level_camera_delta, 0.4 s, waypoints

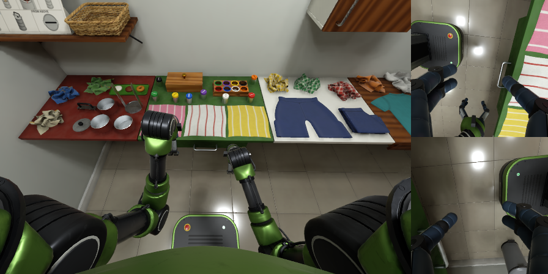R 132 781 327, 0 100 0, 0 0 -100, 66, tips 0 -42 145, 12 41 146, -12 41 146. L -129 566 328, 0 100 0, 0 0 100, 66, tips 0 42 145, 12 -40 147, -12 -40 147. Base. Head 0 57. Camera 1572, 0 84 54, 100 0 0

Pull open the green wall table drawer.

R500508500500500500501t500500500i500501500m500501500 L500501500500500500501t500500500i500500500m500500500
